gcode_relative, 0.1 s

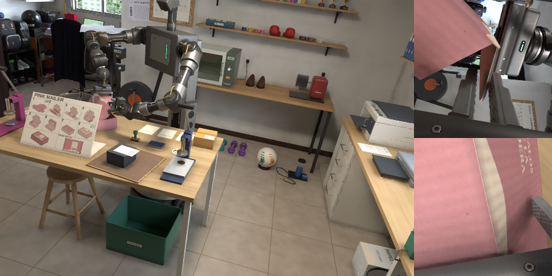R 491 -119 134, 11 14 -98, 99 -8 10, 110. L 460 -27 182, -4 -100 1, -12 1 99, 16. Base. Camera 1415 1768 914, -66 -63 -42, -73 68 13

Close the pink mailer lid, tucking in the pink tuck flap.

T2 G91 G1 X-0.1 Y-1.0 Z0.3
